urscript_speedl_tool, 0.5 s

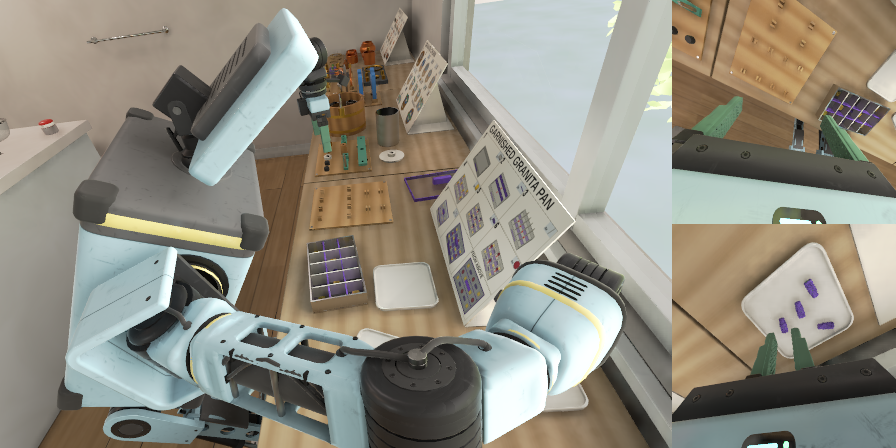R 273 598 326, 0 100 1, 39 -1 92, 21. L -90 402 913, 1 100 0, 25 0 -97, 110. Base. Camera 659, -8 60 79, 99 13 0

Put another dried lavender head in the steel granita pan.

speedl(in_tool([0.001, -0.002, 0.077, 0.00, 0.00, 0.00]), a=5) # right
rq_move(206) # right
speedl(in_tool([0.000, 0.000, 0.000, 0.00, 0.00, 0.00]), a=5) # left
rq_move(0) # left
set_base([0.000, 0.000, 0.000])
